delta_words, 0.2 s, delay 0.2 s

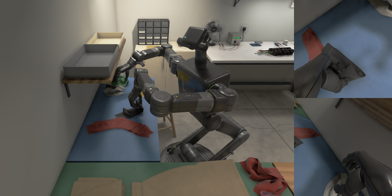R -193 622 1170, -29 94 -19, -77 -34 -53, 54, tips 15 12 125, 21 81 125, 4 81 125, -12 82 122, -28 83 109. L -54 689 980, 40 91 11, 88 -42 24, 9, tips 16 -37 123, 21 -61 124, 4 -61 125, -12 -59 121, -28 -60 109. Base. Camera 1538, 0 55 84, 100 0 0

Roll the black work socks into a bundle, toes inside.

R right 0 close 1t500500500i500500500m500500500l500500500 L left 22 near 10 tipaway 4 ccw 7 tipright 12 close 9t501491497i500506499m500503499r500502500l500501500 B500500500
